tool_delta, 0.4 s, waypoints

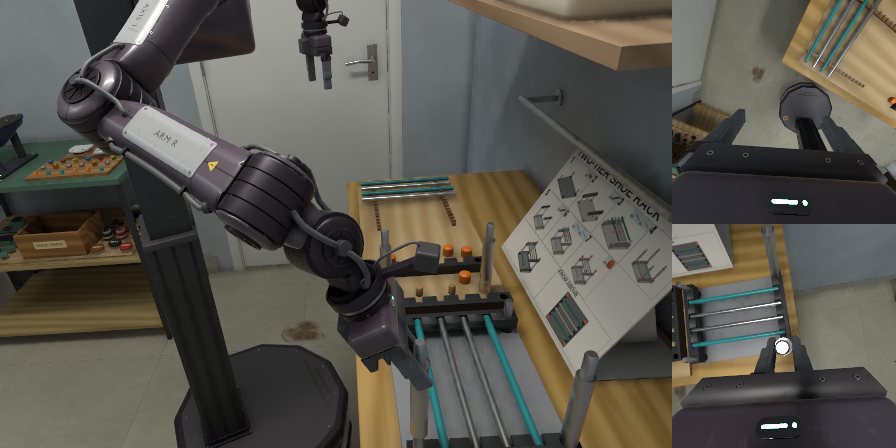R 66 439 405, 48 88 -4, -7 0 -100, 22. L -69 300 1336, 0 100 0, 39 0 -92, 110. Base. Camera 634, -4 49 87, 100 8 0

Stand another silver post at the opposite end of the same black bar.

R488500522500500499494 L500499500500500500500 B500500500
